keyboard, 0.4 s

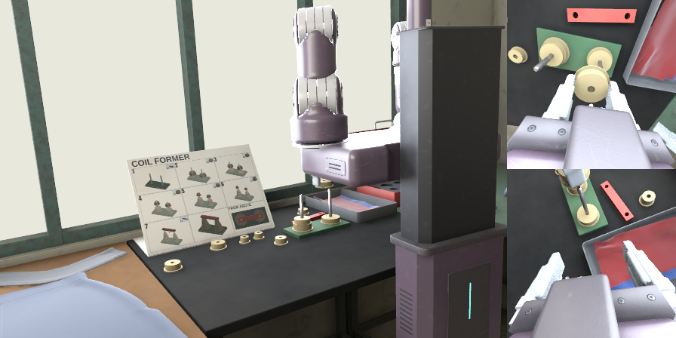R 356 312 1440, -64 73 -22, -30 2 95, 93. L 204 306 1379, -1 100 0, 87 1 49, 49. Base. Camera 460, -1 18 98, 100 7 0

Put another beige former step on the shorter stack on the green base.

L> d13 f5 w7 x10
